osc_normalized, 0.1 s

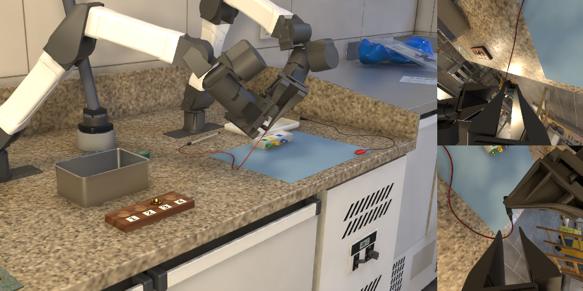R 448 133 127, 15 74 -65, 31 59 74, 29. L 423 186 109, 20 -76 -62, 62 58 -52, 16. Camera 1181 -744 428, -67 68 -30, 71 70 2

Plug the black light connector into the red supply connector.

[-0.010, 0.034, -0.005, 0.004, -0.013, 0.012, 0.23, 0.000, 0.000, 0.000, 0.000, 0.000, 0.000, 0.84]
